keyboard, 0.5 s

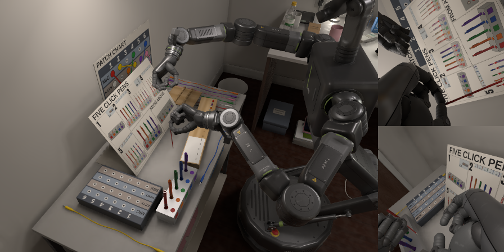R -73 638 842, 34 53 -78, -94 17 -29, 4, tips 17 33 106, 18 61 108, 6 43 74, -10 40 66, -21 39 60. L -69 680 684, -91 30 -29, 31 1 -95, 0, tips 18 -39 106, 20 -51 108, 7 -44 65, -10 -41 58, -21 -41 52. Base. Camera 1695, 0 70 71, 100 0 0

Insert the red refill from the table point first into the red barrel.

L> a8 r28 s112 q11
